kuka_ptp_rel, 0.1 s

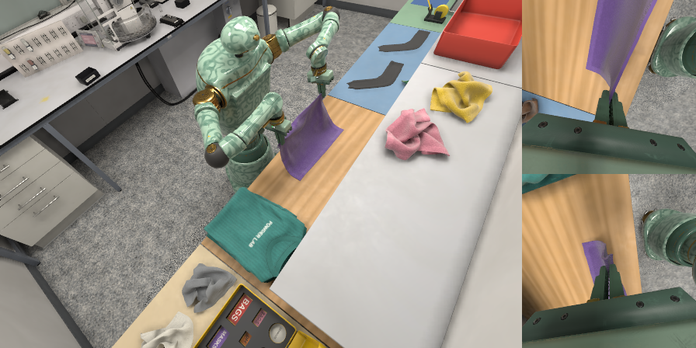R joints 104 44 -78 127 -130 123 131, 419 -159 188, 12 0 -99, -99 2 -12, 4. L joints 124 50 -99 129 127 -104 21, 431 186 200, 21 1 -98, -98 0 -21, 3. Torso joints 248. Base. Camera 882 -753 1054, -41 39 -82, 80 59 -12

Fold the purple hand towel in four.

R: PTP_REL {A1 2.81, A2 -0.33, A3 0.66, A4 -1.27, A5 1.38, A6 1.73, A7 -2.12}
R: GRIP(0.0)
L: PTP_REL {A1 2.69, A2 -0.35, A3 0.40, A4 -1.66, A5 4.21, A6 -1.97, A7 -0.45}
L: GRIP(0.0)
